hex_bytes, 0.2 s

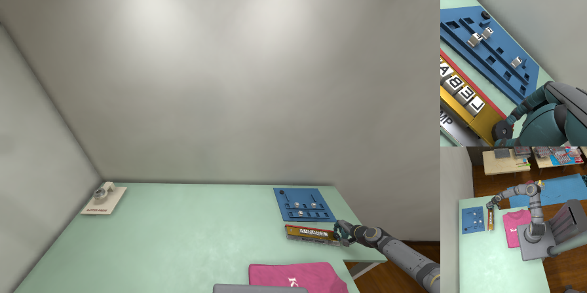R 525 732 341, 0 100 0, 15 0 99, 12, tips 11 20 105, 13 52 105, 6 38 58. Base. Camera 1576, 0 58 81, 100 0 0

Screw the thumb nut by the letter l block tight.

800800800800800800DAC7E575981B7E78A1825800800800800800800
